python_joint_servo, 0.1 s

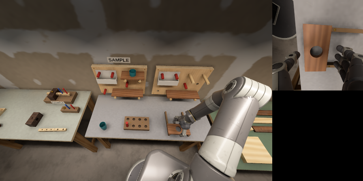R joints 8 57 9 115 -54 8 20, 516 9 86, 6 3 -100, 90 44 7, 117, tips 0 -71 176, 30 69 178, 0 69 178, -30 69 178. Torso joints 950. Base. Head 28 50. Camera 8 193 1045, 57 30 -77, 47 -88 0
arm.servo_j([0.143, 0.997, 0.152, 2.015, -0.939, 0.137, 0.348])
arm.gripper.move(0.117)
arm.move_thumb(0.000, -0.071, 0.176)
arm.move_index(0.030, 0.069, 0.178)
arm.move_middle(0.000, 0.069, 0.178)
arm.move_ring(-0.030, 0.069, 0.178)
torso.move(0.950)
base.move(0.000, 0.000, 0.000)
head.move(0.488, 0.874)

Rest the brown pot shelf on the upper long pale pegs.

arm.servo_j([0.126, 1.033, 0.129, 1.991, -0.935, 0.112, 0.359])
arm.gripper.move(0.091)
arm.move_thumb(0.000, -0.057, 0.176)
arm.move_index(0.030, 0.057, 0.178)
arm.move_middle(0.000, 0.057, 0.178)
arm.move_ring(-0.030, 0.056, 0.178)
